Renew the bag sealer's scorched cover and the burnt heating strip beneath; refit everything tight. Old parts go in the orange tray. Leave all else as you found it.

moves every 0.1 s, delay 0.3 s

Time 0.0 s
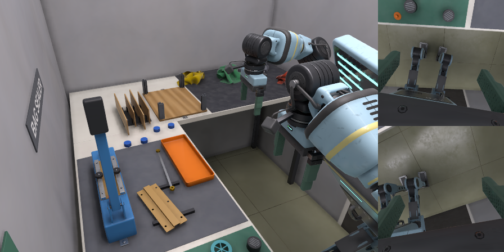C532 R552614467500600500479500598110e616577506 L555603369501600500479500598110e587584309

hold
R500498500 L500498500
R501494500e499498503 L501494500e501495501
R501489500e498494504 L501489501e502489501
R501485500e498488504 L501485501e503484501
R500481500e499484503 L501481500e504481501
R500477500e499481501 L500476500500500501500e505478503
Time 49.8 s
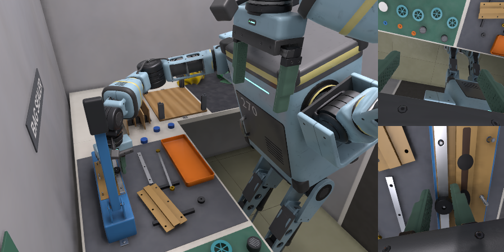C532 R437651423499600499416498447027e461592496 L525548353501600500463500593110e585530321

R507500492
hold
R502499499
hold
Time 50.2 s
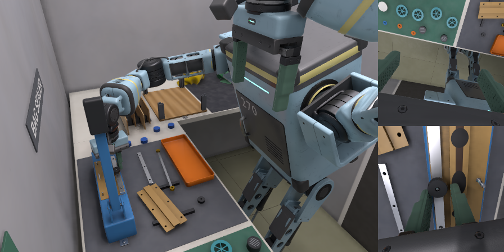C532 R433651428499600499415499447027e461592500 L525548353501600500463500593110e585530321

hold
hold
R500500499500500500473
hold
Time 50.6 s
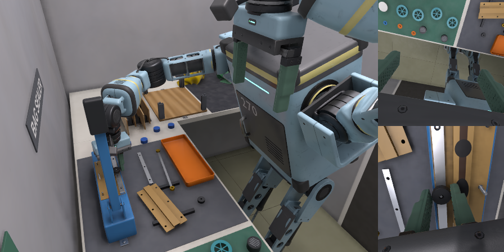C532 R435651426499600499416499447027e461592499 L525548353501600500463500593110e585530321

hold
hold
hold
hold
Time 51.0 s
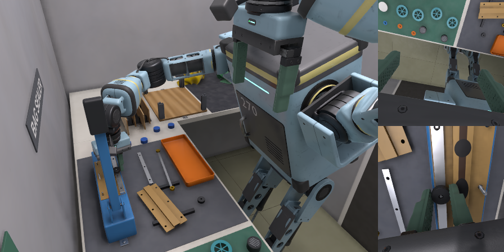C532 R434651426499600499415498447024e461592499 L525548353501600500463500593110e585530321

R500498500500492500500
R500496500500484500500
R500496500500480500500
R500496500500481500500
R500496500500489500500
R500500500500497500500
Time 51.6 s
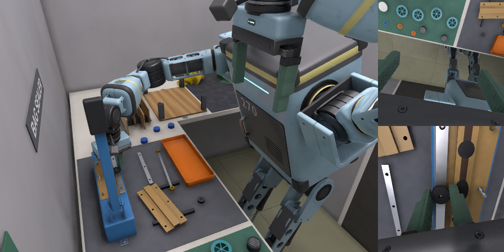C532 R434651426499600499422499438024e461592499 L525548353501600500463500593110e585530321

hold
hold
R500493500
R502485500
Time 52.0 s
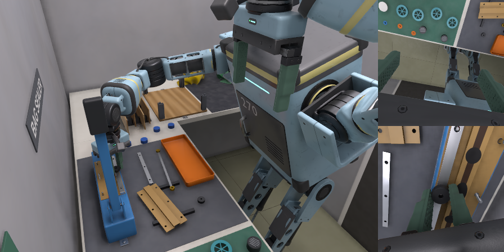C532 R434649426499600499434499425023e461591499 L525548353501600500463500593110e585530321

R511479499500502500500e498487504
R523479498500505500500
R538489496500506500500
R549503495501505499500
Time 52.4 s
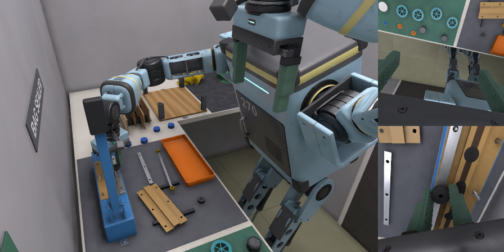C532 R435646426499600499434498425023e461590499 L525548353501600500463500593110e585530321

R553510495501505499500
R553510494500505500500e501506498
R554510494500505500500e501506494
R554510495500505499500e502508490
